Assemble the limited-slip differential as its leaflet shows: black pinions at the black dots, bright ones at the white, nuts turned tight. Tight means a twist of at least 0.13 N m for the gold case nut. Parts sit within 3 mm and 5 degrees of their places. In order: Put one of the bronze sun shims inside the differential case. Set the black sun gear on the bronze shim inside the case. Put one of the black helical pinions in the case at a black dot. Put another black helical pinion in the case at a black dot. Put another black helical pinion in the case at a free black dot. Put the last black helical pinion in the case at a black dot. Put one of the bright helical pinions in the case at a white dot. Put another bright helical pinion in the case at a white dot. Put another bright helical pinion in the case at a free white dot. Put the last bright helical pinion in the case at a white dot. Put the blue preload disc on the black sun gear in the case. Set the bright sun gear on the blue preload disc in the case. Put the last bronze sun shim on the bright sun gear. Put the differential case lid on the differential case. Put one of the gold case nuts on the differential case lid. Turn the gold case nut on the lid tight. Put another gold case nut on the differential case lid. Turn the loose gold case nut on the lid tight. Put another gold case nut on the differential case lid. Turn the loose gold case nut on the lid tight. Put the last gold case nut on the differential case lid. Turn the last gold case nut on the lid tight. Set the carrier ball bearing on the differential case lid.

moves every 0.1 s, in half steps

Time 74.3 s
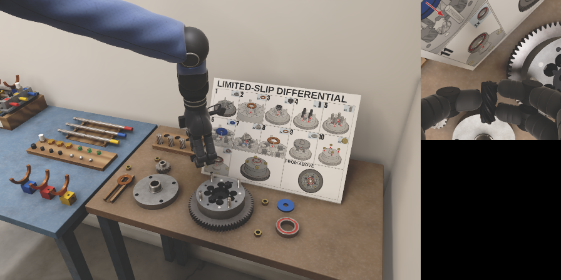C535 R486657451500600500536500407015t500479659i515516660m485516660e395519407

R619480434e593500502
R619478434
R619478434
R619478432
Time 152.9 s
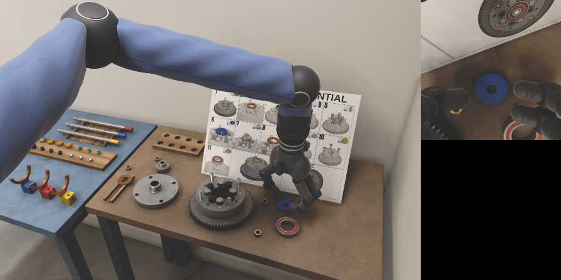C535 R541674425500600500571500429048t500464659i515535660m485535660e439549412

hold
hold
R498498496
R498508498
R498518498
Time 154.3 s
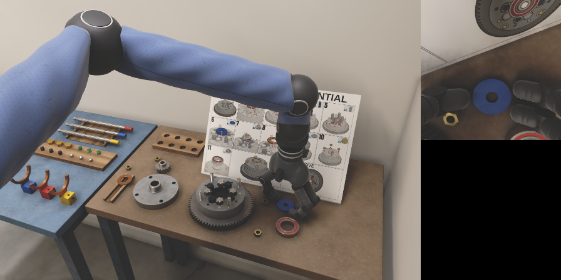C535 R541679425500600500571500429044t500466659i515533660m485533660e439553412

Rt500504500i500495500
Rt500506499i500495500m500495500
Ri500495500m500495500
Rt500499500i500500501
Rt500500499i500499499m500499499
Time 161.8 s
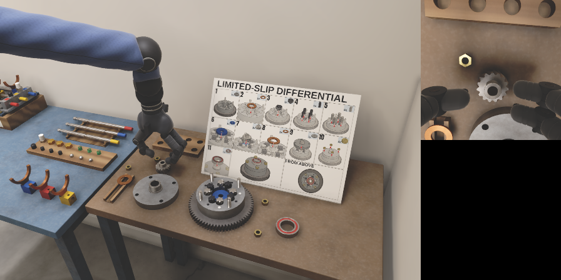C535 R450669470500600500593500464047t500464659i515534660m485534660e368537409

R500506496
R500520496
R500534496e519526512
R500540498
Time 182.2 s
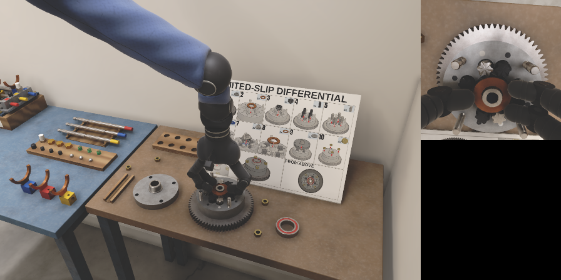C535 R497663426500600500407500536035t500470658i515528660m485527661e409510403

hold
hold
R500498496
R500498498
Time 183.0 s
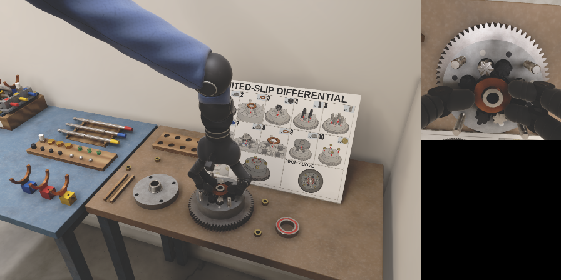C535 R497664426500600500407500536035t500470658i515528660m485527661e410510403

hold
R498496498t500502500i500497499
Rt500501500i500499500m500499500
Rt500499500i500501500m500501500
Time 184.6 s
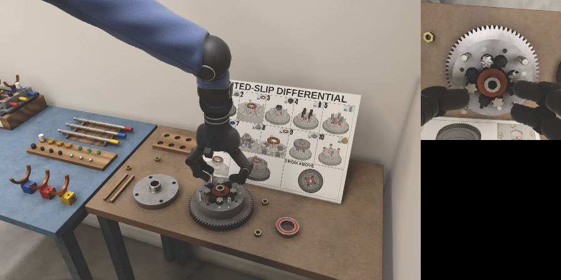C535 R497653426501600500407500536048t500464659i515534660m485534660e407504400

R498480498
R500492498
hold
hold
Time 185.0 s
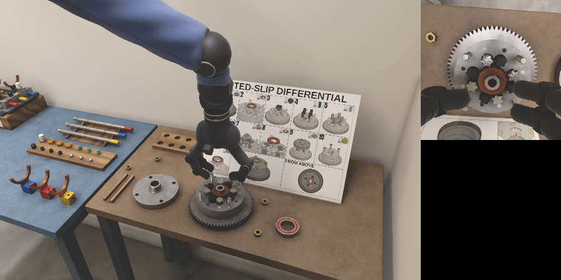C535 R497652426500600500407500536048t500464659i515534660m485534660e407503399

R496492498t500498503i500505506m500505507
R492490499t500494512i500509516m500509517
R484490502t500482517i500520516m500520517
R476494505t500472514i500525511m500525511
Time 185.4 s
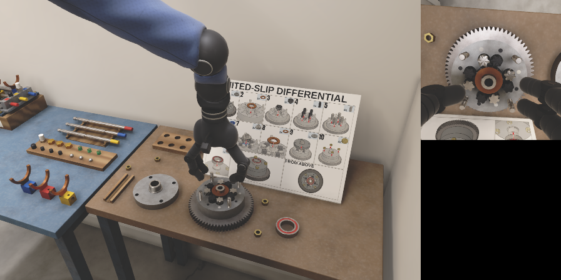C535 R495651427500600500407500536074t500453673i515549676m485549676e406502399

R465498510t500469507i500528504m500527504e490500499
R455502513t500471502i500523501m500527501e484502500
R447506514t500478500i500522500m500520500
R441510515500496500500m500513499
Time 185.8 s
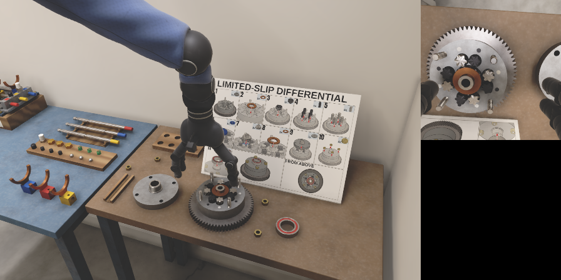C535 R487652429500600500407500536134t500420677i515576679m485578679e400501398

R436514519500484500500
R434516519500470500500
R432518520500462502500
R432518518500460502500
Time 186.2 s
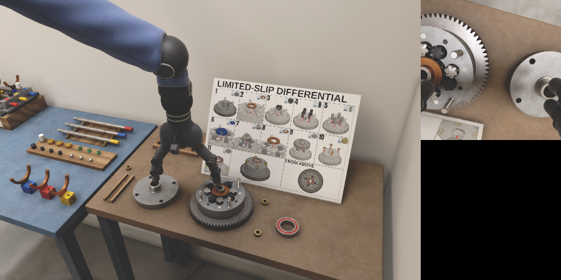C535 R472657435500600499401500515146t500415677i515584678m485583678e388505400

R434516520502462500500
R434516520502466500500
R436516517500468500500
R439518517500470500500
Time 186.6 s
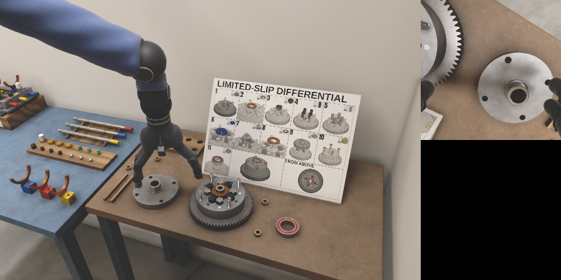C535 R459661439500600500401500490146t500415677i515584678m485583678e376510400

R447518516500472500500
R455516511500472502500
R465514508500470502500e485520506
R476512505502472500500e491520507
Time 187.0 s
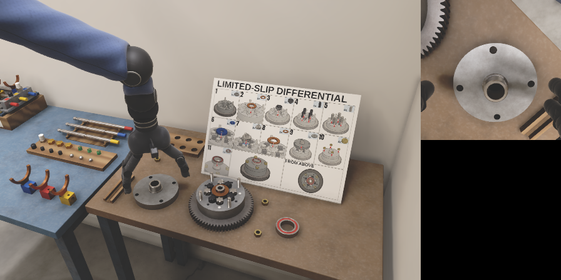C535 R451664441500600500404500472146t500415677i515584678m485583678e369514400

R486510504502478500500
R494506501500486500500
R498502498500492500500
hold
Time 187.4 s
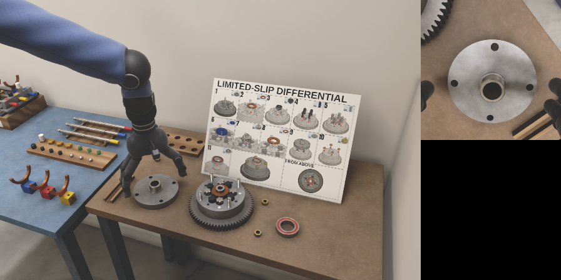C535 R449667442500600500408500460146t500415677i515584678m485583678e367516401

hold
R498514498
R498532498
R498538498
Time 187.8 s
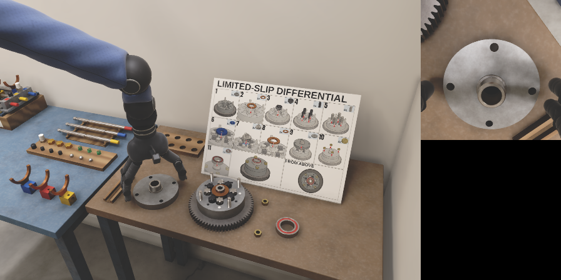C535 R449671442500600500408500460146t500415677i515584678m485583678e368519402

R500528498
R500514498
hold
hold
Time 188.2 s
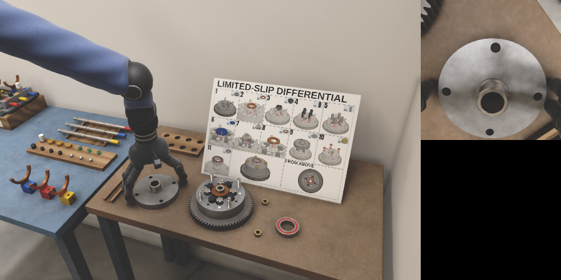C535 R449674442500600500408500460146t500415677i515584678m485583678e368522404

hold
Rt500505500i500496500m500496500
Rt500506500i500495500m500495500
Rm500495500
Ri500496500m500495500
Rt500501500i500496500m500495500
Rt500502500i500496500m500495500
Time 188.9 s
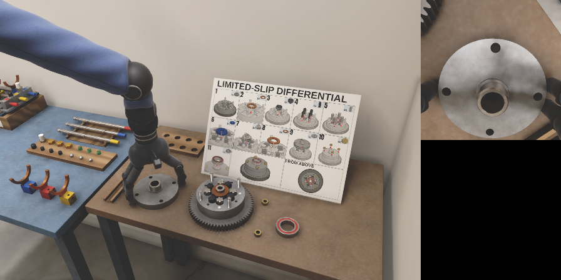C535 R449674442500600500408500460133t500421677i515577678m485576678e368522404

Rt500503500i500496500m500501500
Rt500503500i500501500m500501500
Rt500503500
Rt500503501i500496501m500495501
Rt500516502i500485502m500485502
Rt500529502i500475502m500475502
Rt500533501i500473502m500472502
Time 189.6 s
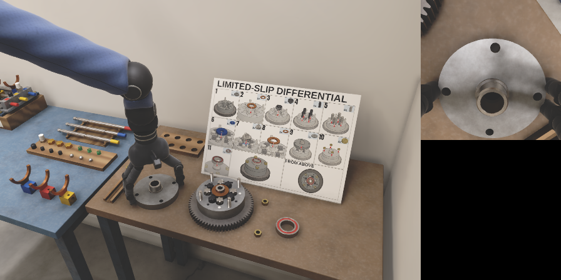C535 R449674442500600500408500460126t500426677i515574678m485574678e368522404

Rt500533501i500473502m500472502
Rt500533500
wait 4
R498488498
R500476496
R502452496
R506426495
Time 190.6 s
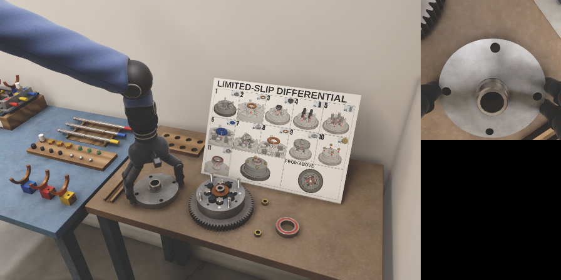C535 R449672442500600500408500460125t500426677i515574679m485573678e367520403

R523396489e520446480
R542396481e536448484
R570414476e556460494
R585446470e571480506
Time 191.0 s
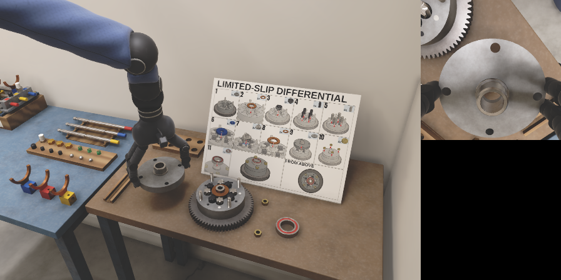C535 R455656440500600501408500460125t500426677i515574679m485573678e371509399

R597464467e582494513
R599472467e584500515
R599476465e586504515
R595478463e586506513
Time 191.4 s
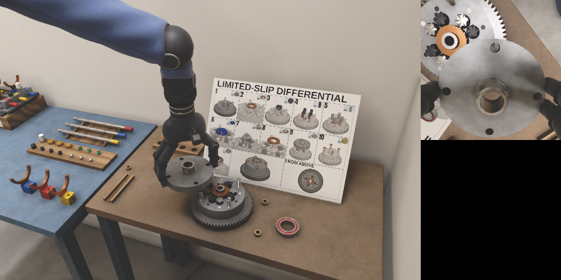C535 R478651433499600500408499460125t500426677i515574679m485573678e387508401

R591480466e582510511
R579486471e576512510
R556494478e557514510
R533500486e539516510
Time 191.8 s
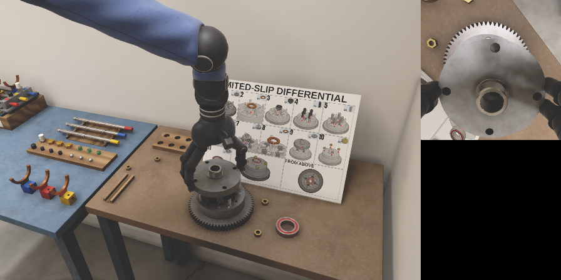C535 R494650428499600500408499460125t500426677i515574679m485573678e401509402

R511496495e521514508
Re513508505
hold
hold
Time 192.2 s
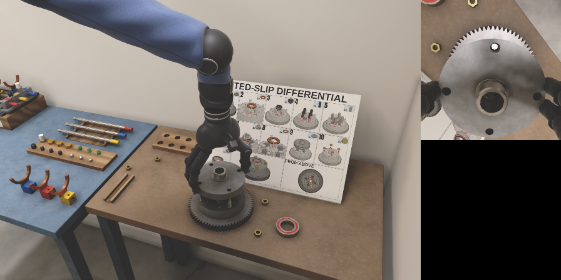C535 R497651427500600500408500460125t500426677i515574679m485573678e402510403

hold
R498492498e514506502
R498494498e516506502
R498494498e516508502
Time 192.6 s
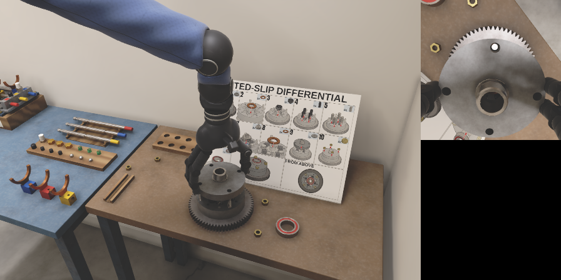C535 R497652427500600500408500460125t500426677i515574679m485573678e402510403

R498496496500500500500e515510504
R496498496e515512506
R498498498e515514506
R498498498e515514506
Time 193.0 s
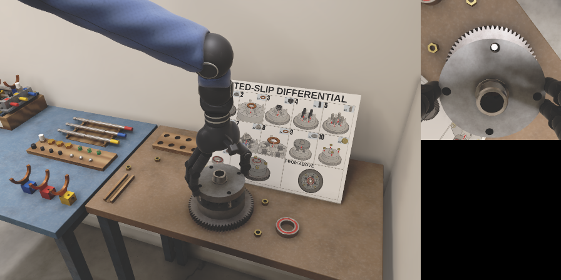C535 R497654427499600500408499460125t500426677i515574679m485573678e403511404

R498500496e515514506
R498500496e515512506
R498500496e515514506
R498498498e515512504
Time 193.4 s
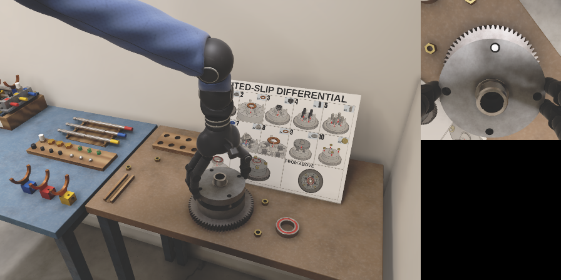C535 R497657427499600500408499460125t500426677i515574679m485573678e403513405

R498498498e515512504
R498498498e513512505
R498498496e513514507
R498498496e515514506
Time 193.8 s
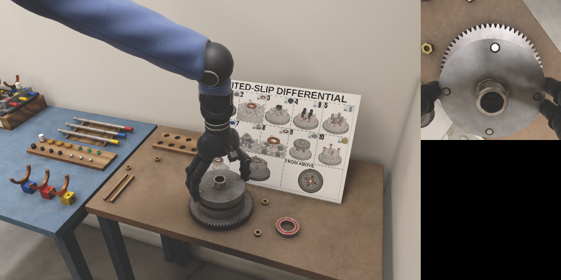C535 R497659427499600500408499460125t500426677i515574679m485573678e404514405

R500498498e515512504
R500500498e515514504
R498500496e515512504
R498498496e515510504
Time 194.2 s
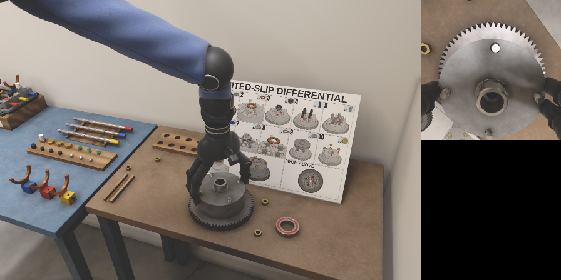C535 R497661427499600500408499460125t500426677i515574679m485573678e404516406

R498498496e515514506
R498500498e517514506
R500488498500500500500
hold
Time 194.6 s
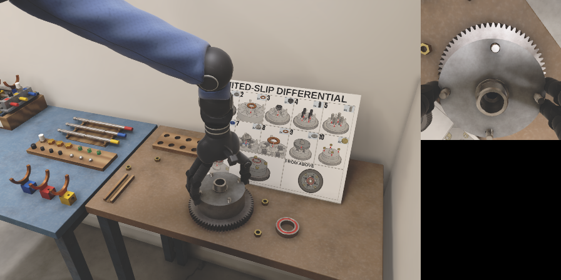C535 R497661427500600500408500460125t500426677i515574679m485573678e404516406

hold
hold
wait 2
R498498496t500528502i500477502m500477502
Rt500512501i500490501m500490501
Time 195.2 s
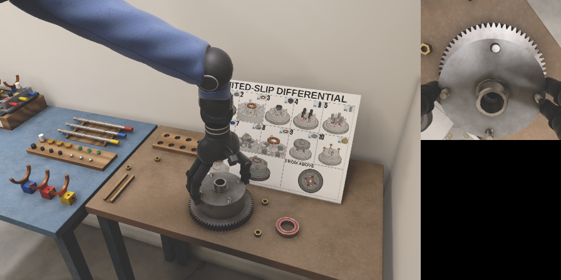C535 R497661427500600500408500460125t500426677i515574679m485573678e404516406

Rt500499500i500501500m500501500
Rt500499500i500502500m500502500
Rt500498500i500503500m500503500
Rt500497500i500504500m500504500
Rt500492500i500507500m500507500
Ri500504500m500505500
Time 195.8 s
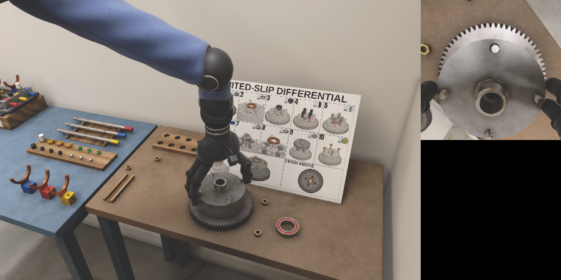C535 R497661427500600500408500460140t500418677i515581678m485580678e404516406

Rt500496500i500502500
hold
Rt500501500
R498490498
R498482498
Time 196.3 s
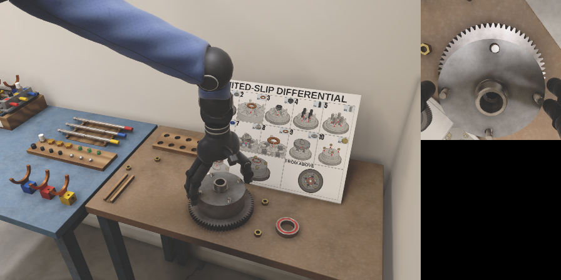C535 R497661427500600500408500460143t500416677i515582678m485582678e404516406

R498468498
R500456496
R500456498
R498466498
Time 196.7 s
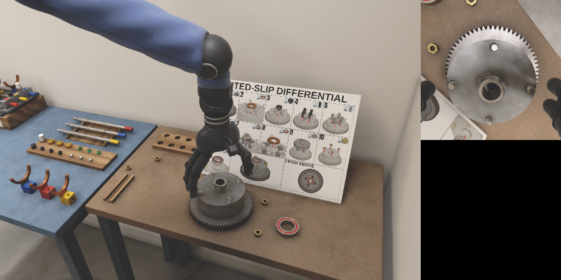C535 R497653427500600500408500460143t500416677i515582678m485582678e403512404

R498480498
R500490498
hold
hold
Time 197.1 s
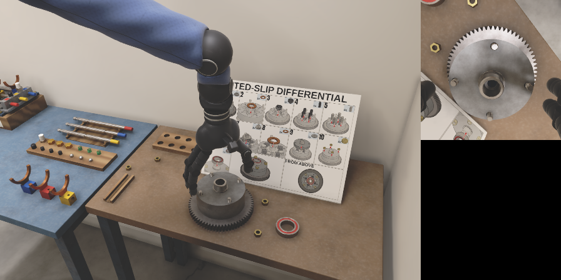C535 R497652427500600500408500460143t500416677i515582678m485582678e402510403

R500490498500484500500t500502500i500498500m500498500
R504484498500462500500t500511500i500490500m500489500
R516484496500434500500t500512500i500489500m500488500
R530490495500414500500t500510500i500489500m500489500e524536517
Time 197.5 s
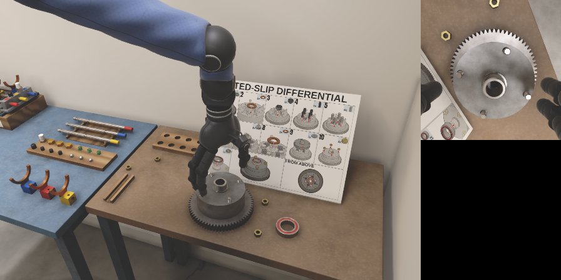C535 R498650427500600500422500438126t500425677i515574678m485573678e402513404

R552506494500402500500t500506500i500489500m500489500e543552523
R568522494500398500500t500504500i500490500m500490500e559568528
R576534494502400500500t500505500i500496500m500496500
R578538493502400500500t500507500i500496500m500497500
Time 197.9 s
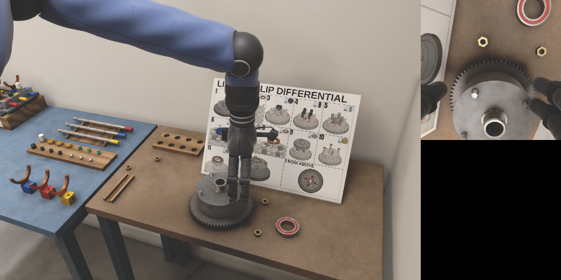C535 R513655426499600500491500400108t500433677i515563678m485563678e411524409

R576540492502398500500t500499500m500497500
R574540492502398500500t500498500i500499500m500499500
R570538494502400500500t500503500i500499500m500499500e572578510
R570536494502400500500t500509500i500494500m500494500e571576506
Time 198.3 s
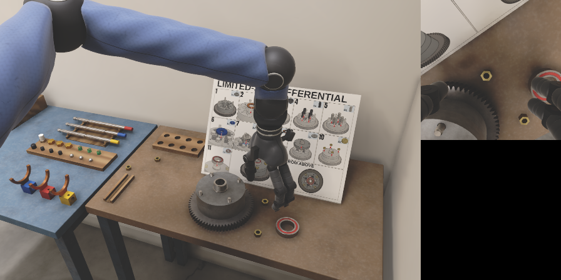C535 R529664425499600499560500420104t500435677i515561678m485561678e424541413

R558528494502418500500t500503500i500499500m500499500e566540497
R540520494502442500500t500505500i500496500m500496500e555508490
R518508496502470498500t500499500i500502500m500503500
R506500497502490498500
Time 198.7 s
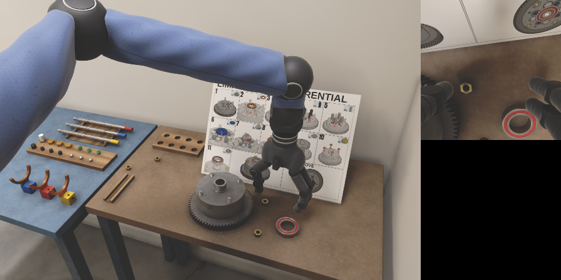C535 R537668424499600499585500447097t500439677i515559678m485559678e434545412

R498496498
Rm500501500
hold
R500506498
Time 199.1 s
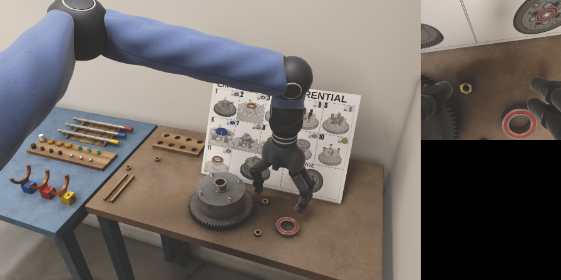C535 R537669424499600500585500447099t500438677i515560678m485560678e434545412

R498518498
R498524498
R498520498
R500510498
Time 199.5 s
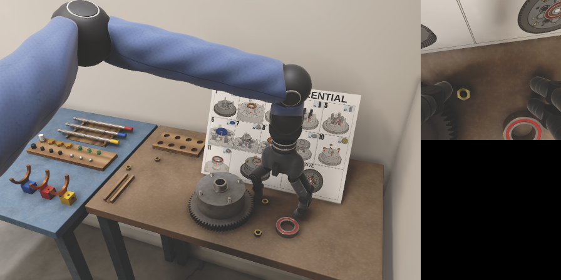C535 R537674425499600500585501447099t500438677i515560678m485560678e434548413

hold
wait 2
R498498498
R498502498
R498504498
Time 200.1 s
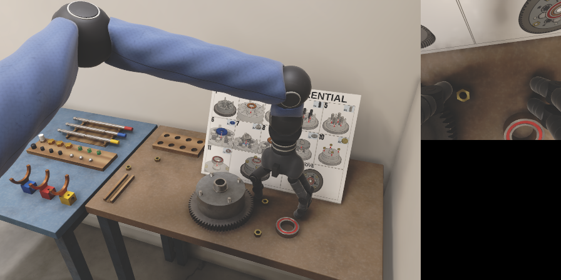C535 R537674425499600500585500447099t500438677i515560678m485560678e434549413

R500504496
R498496498
Ri500501500
hold
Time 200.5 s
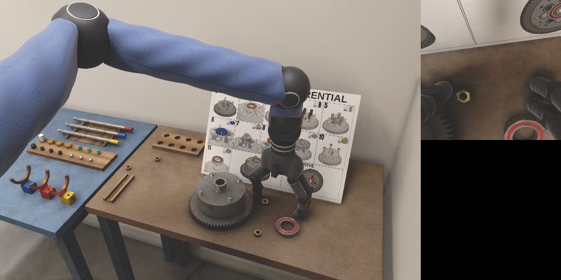C535 R536675425500600500585500447099t500438677i515560678m485560678e434549413

R500496496
hold
hold
R501496494
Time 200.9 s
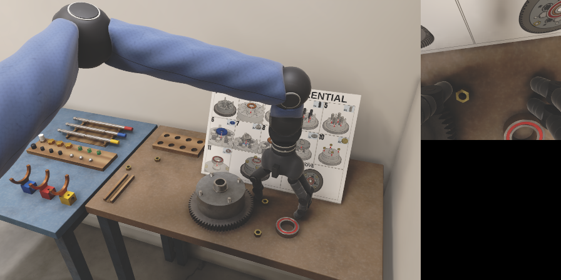C535 R537675425499600500585500447099t500438677i515560678m485560678e434549413

R505494489
R506494485500500498500
R508496485
R508496485
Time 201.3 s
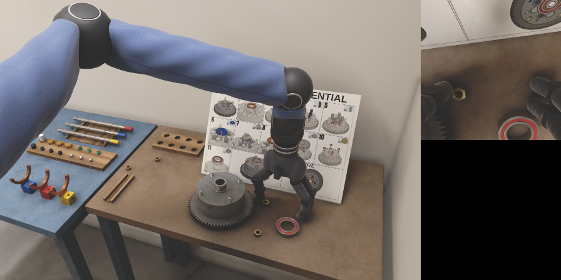C535 R538674423500600500585500447100t500438677i515560678m485560678e435550413

R510496485
R505490491
R500484496
R494474501
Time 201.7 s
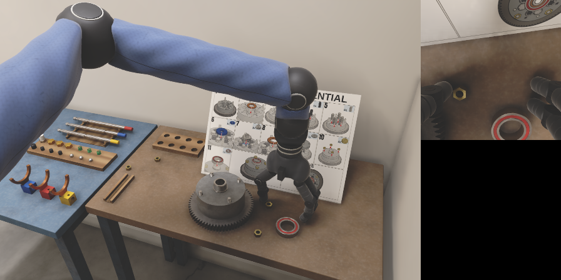C535 R540674421500600500585500447100t500438677i515560678m485560678e436549412

R494472503
R496480500
hold
hold
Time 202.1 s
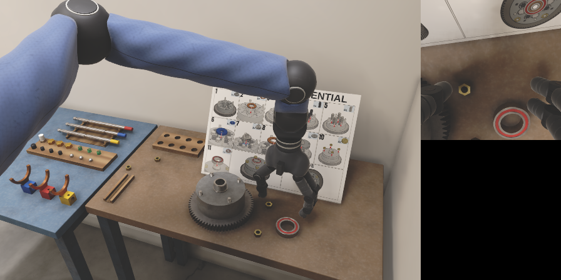C535 R539670421500600500585500447100t500438677i515560678m485560678e435547412

hold
R498494498502504500500t500504500i500496500m500496500
R498490498502512500500t500512500i500488500m500488500
R496488498500522500500
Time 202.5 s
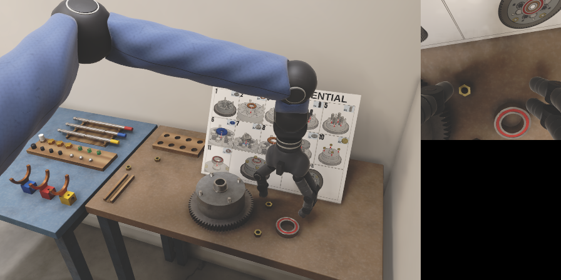C535 R539669422500600500583500444092t500442677i515557678m485557678e435546412

R492486499500532500500i500488497m500488497
R486486504500544500500t500504500i500488490m500488490
R478486504500554500500t500508491i500488485m500488485e499474494
R471490507500558500500t500511486i500488485m500488485e495472494
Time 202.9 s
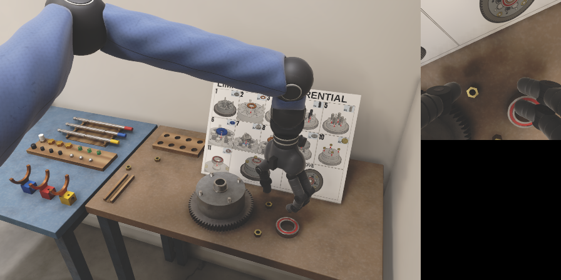C535 R537667422500600500562500421065t500452676i515539669m485539669e434541411

R465494510500558500500t500512484i500489491m500490491e493472495
R467500510500560500500t500511488i500489496m500490496
R473506507500560500500i500491499m500491499
R480512504500558500500t500505497m500494499
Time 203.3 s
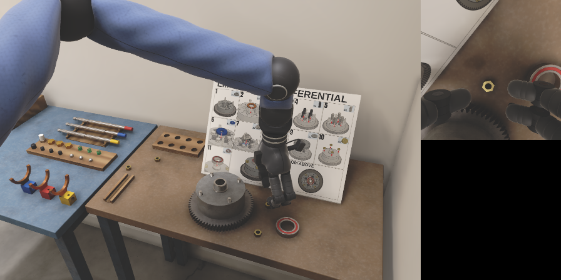C535 R530668424500600500523500403037t500467659i515527660m485527660e431534410

R486516504500556500500t500504500m500496500
R490516501500548500500t500506501
R494514499502540500500t500503501m500499500
R496510498502528500500t500505498i500497498m500497498
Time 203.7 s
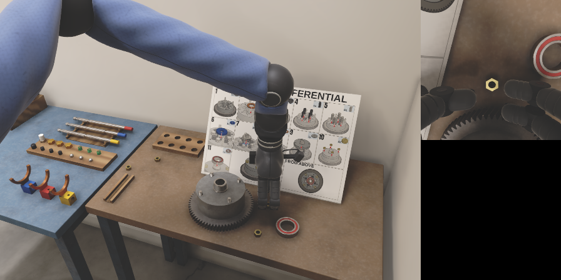C535 R528672425500600500487500401029t500473659i515524660m485524660e431532409

R498506498500516500500t500500499i500499499m500499499
R498500498500508500500t500504498i500496499m500496499
Rt500501501i500501501m500501501
hold
